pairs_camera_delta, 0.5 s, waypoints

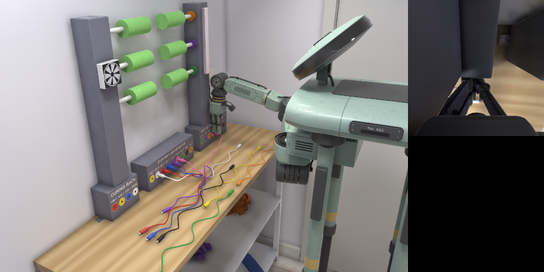R 64 -31 1771, -4 92 39, 47 -33 82, 0. Base. Camera 753, -3 -92 -40

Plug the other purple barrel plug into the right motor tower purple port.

position x=+3 y=-1 z=-2 rotation rx=-0.1 ry=+0.1 rz=+0.0 grip=+20 | base forward=+0 left=+0 turn_left=+0.0
